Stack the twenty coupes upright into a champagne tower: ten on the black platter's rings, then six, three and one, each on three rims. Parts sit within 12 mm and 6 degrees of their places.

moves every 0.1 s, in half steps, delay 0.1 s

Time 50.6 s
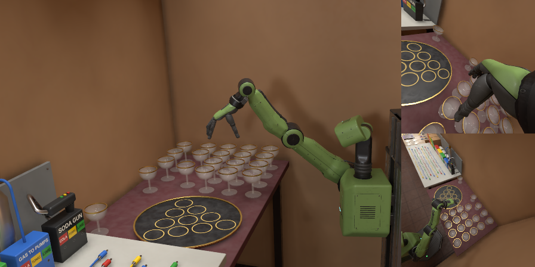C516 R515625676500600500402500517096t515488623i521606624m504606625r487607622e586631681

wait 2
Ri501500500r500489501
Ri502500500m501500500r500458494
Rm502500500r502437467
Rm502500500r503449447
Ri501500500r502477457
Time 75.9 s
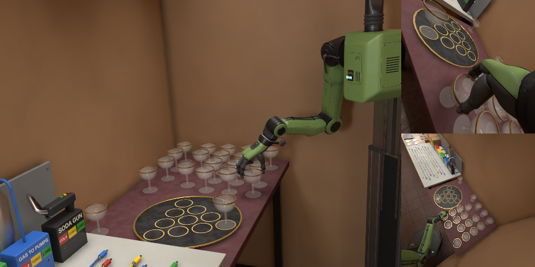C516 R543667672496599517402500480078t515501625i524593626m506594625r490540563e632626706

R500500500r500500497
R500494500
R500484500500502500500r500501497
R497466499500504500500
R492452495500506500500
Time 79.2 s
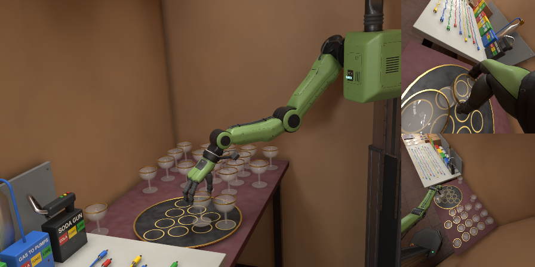C516 R488659604489598513425500434077t515501625i524592625m506593625r490543556e576605646

R500506500500500500500t501516501
R500514500
R501520502
R500518500
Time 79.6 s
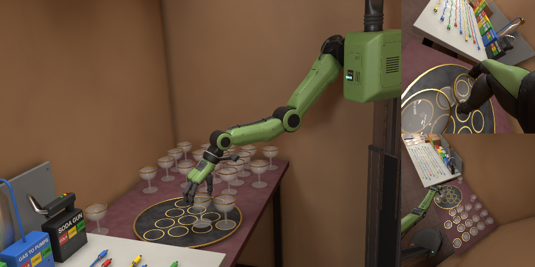C516 R488661604489598513425500434077t515501625i524592625m506593625r490543556e576604646

R500516500
R500510500
R502508499
R502504499t501512501i499494501m500493500
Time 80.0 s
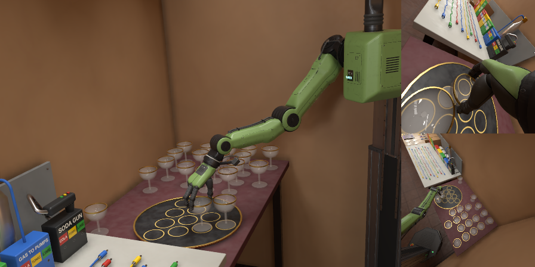C516 R488665604489598513425500434077t515501625i524592625m506593625r490543556e575604646

R500504500t500504500i500498500m500498500
Rt500499500i500501500m500501500
Rt500498500i500502500m500502500
Rt500497500i500503500m500503500
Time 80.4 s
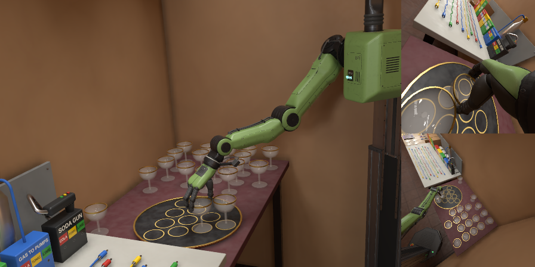C516 R488665604489598513425500434079t515500625i524593625m506594625r490543556e575603646

Rt500497500i500503500m500503500
hold
Rt500499500i500503500m500503500r500499504
R502494499r500498506
R502484499t500499500r500498507
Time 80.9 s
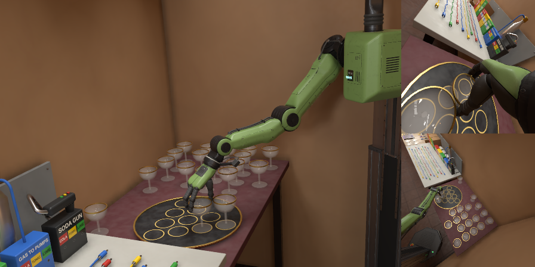C516 R488665604489598513425500434087t515496625i524598625m506598625r490542557e575603646

R501466502r500499505
R500450504t500497500i500502500m500502500r500500504
R498434515500502500500
R496426531500508500500
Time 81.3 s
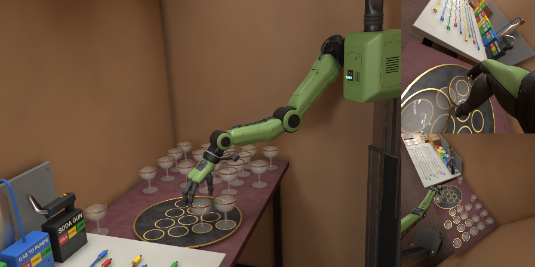C516 R488659604488598513425500434091t515494625i524600625m506599625r490540565e576605647

R495436555499516498500
R492452578499522498500
R491476595499528498500
R492494604499532498500
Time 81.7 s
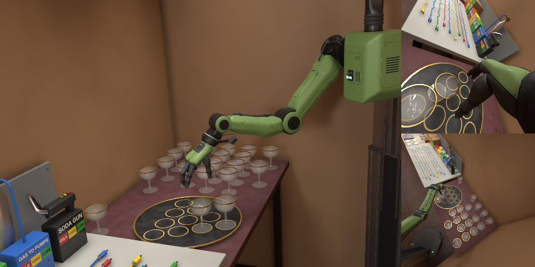C516 R487645616490599514418500443094t515493624i524601625m506601625r490541566e577608652

R497506608497534499500
R500514609497536499500
R502516609499536498500
R504516608499536498500
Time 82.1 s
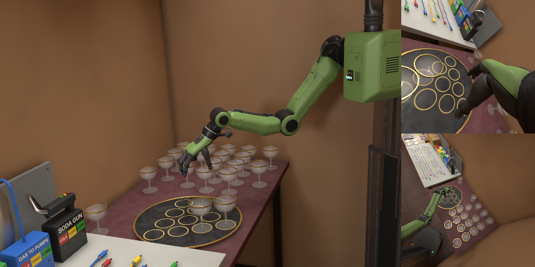C516 R487646638495599514406500465093t515493624i524601625m506601625r490541566e579613666

R506516607497536499500
R509516605498536501500
R512514601498536501500
R515514599499536498500
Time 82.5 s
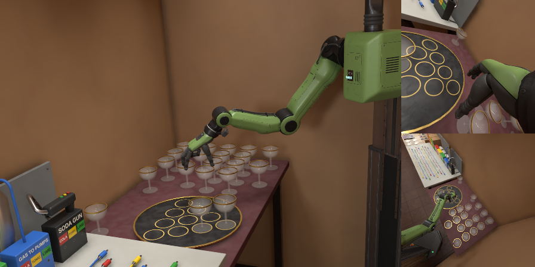C516 R488649661498599513400500492093t515493624i524601625m506601625r490541566e581615680

R516514596499536498500
R518514593498536501500
R521514591498536501500
R522512588500536500500
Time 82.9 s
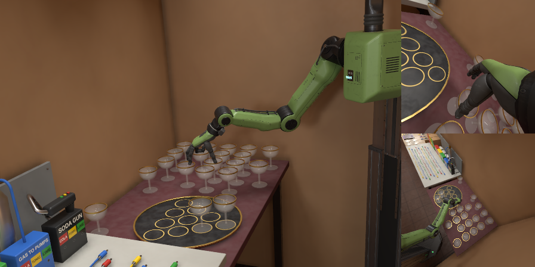C516 R491653681502599511402500519093t515493624i524601625m506601625r490541566e585616693

R522510583500536500500
R522512581498536501500
R524512577498536501500
R524510572500536500500
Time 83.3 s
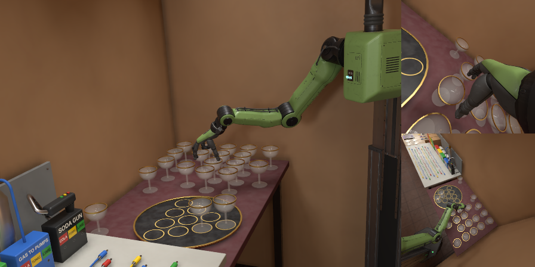C516 R496655699504600509410500545093t515493624i524601625m506601625r490541566e588614703

R524508568500536500500
R523508559500534500500
R519506545500524500500
R512504530500516500500
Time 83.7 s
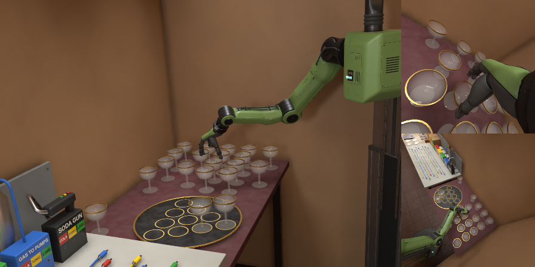C516 R501658714506600506425500567093t515493624i524601625m506601625r490541566e590612710

R505500516500508500500
hold
hold
hold
R499512498500494500500
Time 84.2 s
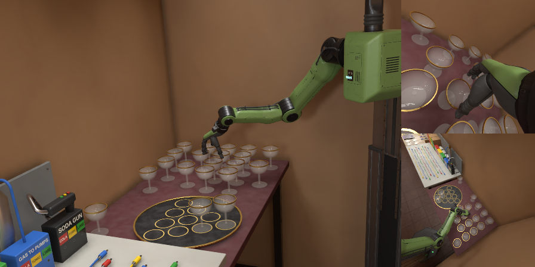C516 R503658718506600506431500572093t515493624i524601625m506601625r490541566e590611712

R498524497500490500500
R498530497500490500500
R499526498500492500500t500503500i500495500m500496500
R502524499500492500500t500511500i500488500m500488500
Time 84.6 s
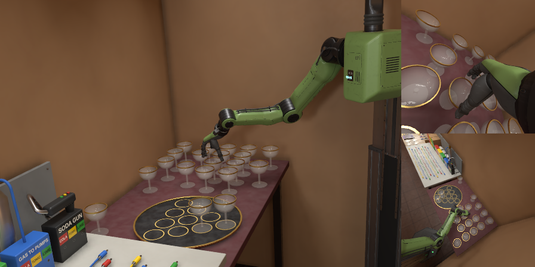C516 R502662717506600506427500568093t515493624i524601625m506601625r490541566e591612711

R502520499500494500500t500511500i500488500m500488500
R502514499500496500500t500510500i500496500m500495500
R502510499t500503501i499501500m500499500
Rt500509502i499497501m500497500r500500498
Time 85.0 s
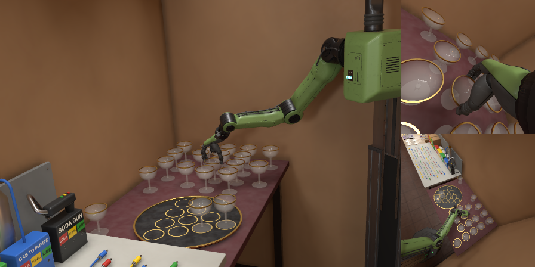C516 R502666717505600507424500565079t515499624i524592625m506593625r490541566e592613711

R500504500t501515502i499492501m500492500r500500497
Rt501516501
Rt501516501i500491501m500491500r500500497
Rr500500497
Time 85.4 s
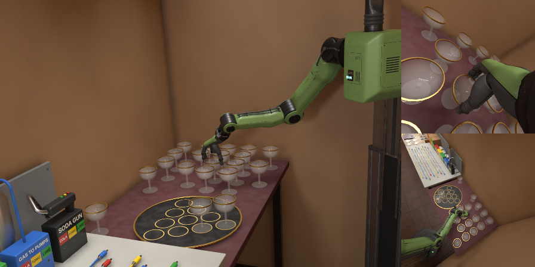C516 R502667717506600507424500565077t515501625i523592626m506593625r490541563e592613711

R500494500500502500500
R500484500500504500500r500500497
R497466499500510500500
R499446498500514500500
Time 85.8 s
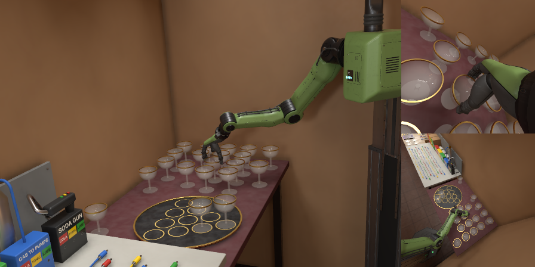C516 R503665717506600507425500566077t515501625i524592626m506593626r490541559e592613711

R500422493500518500500r500501498
R503404486500520500500
R505398471
R511404453500498500500r500501499
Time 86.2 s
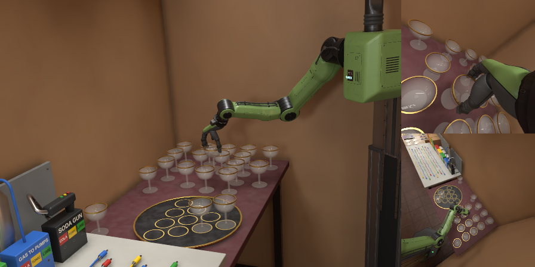C516 R503648715506600506435500576077t515501625i524592626m506593626r490542557e589610712

R513420435500482500500
R514438425499472498500
R512458422499466498500
R509474424500462500500
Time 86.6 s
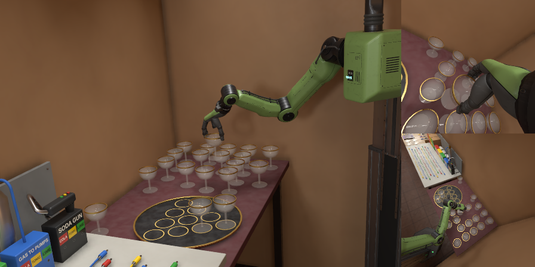C516 R506632701505600507424500565077t515501625i524592626m506593626r490543556e586610709

R507486425500462500500
R505492426499464498500
R504496427499464498500
R501498426500462500500
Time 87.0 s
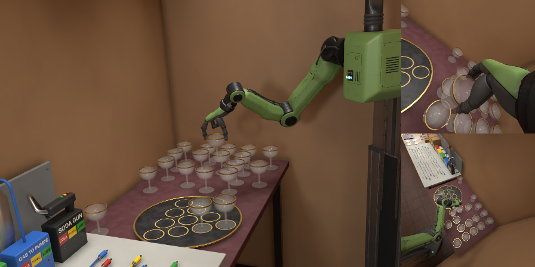C516 R507629686504600508409500542077t515501625i524592626m506593626r490543556e587614702

R498502426500462500500
R496506422500464500500
R495506421498464501500
R493508417498464501500
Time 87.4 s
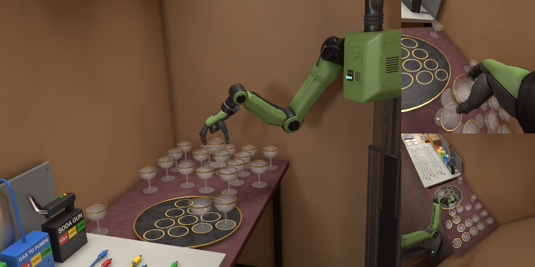C516 R506630670501600509401500515077t515501625i524592626m506593626r490543556e587617692

R491508414500464500500
R487510411500464500500
R483512405500464500500
R479518402500464500500
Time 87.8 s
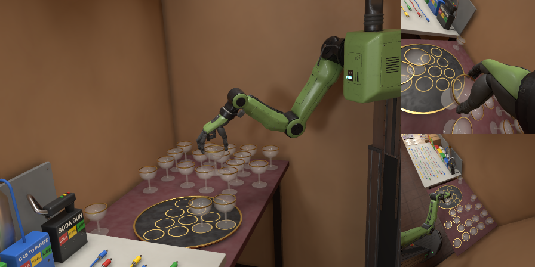C516 R504632651499600509401500487077t515501625i524592626m506593626r490543556e587619679

R474530403500466500500
R475546407500470500500
R477566422498476501500
R481582443498484501500
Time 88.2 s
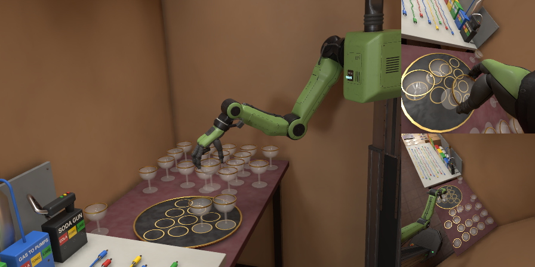C516 R498640631497600508407501464077t515501625i524592626m506593626r490543556e585617664

R489584467498490501500
R496572486
R501554497
R503532501
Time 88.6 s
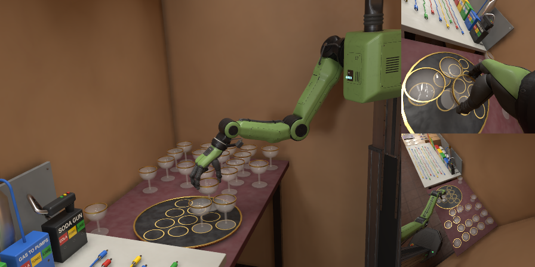C516 R496656625497600508409500458077t515501625i524592626m506593626r490543556e586617660

R501514502
hold
R500500500
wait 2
R501506502
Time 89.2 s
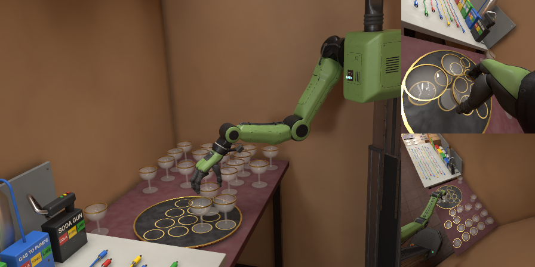C516 R496659625496600508409500458077t515501625i524592626m506593626r490543556e587618660

R502514499
R502518499
R500518500500498500500
R500516500
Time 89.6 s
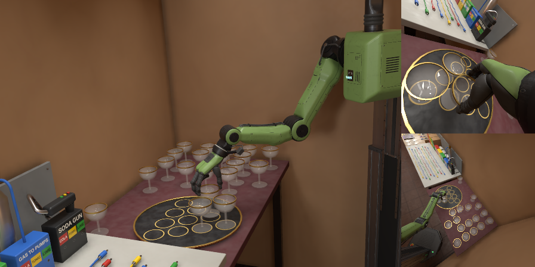C516 R496662625496600507409500458077t515501625i524592626m506593626r490543556e587618660

R500510500
R500506500500500500500
R500504500t500512500i500494500m499494499
R500502500t500504500i500498500m500498500
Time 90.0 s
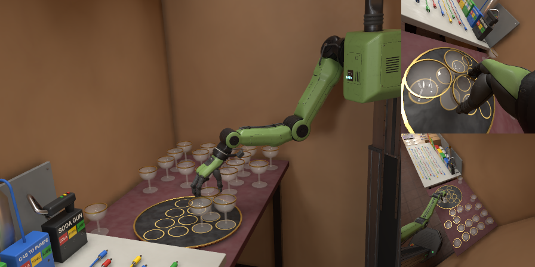C516 R496665625496600508410500457077t515501625i524592626m506593626r490543556e587618660

R500502500t500499500i500501500m500501500
Rt500498500i500502500m500502500
Rt500498500i500503500m500503500
hold
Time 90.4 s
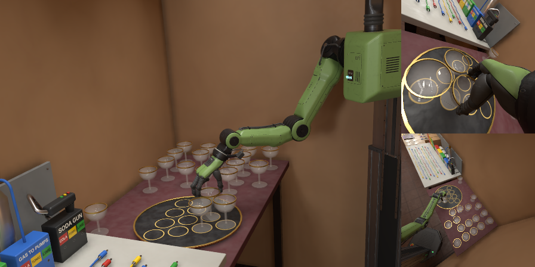C516 R496665625496600508409500457081t515498625i524594626m506594625r490543556e587618660

hold
R500492500i500501500m500503500r500499501
R500482500t500499500i500502500r500499505
R499464503t500498500i500503500
R499448506500502500500t500496500i500504500m500503500r500499506
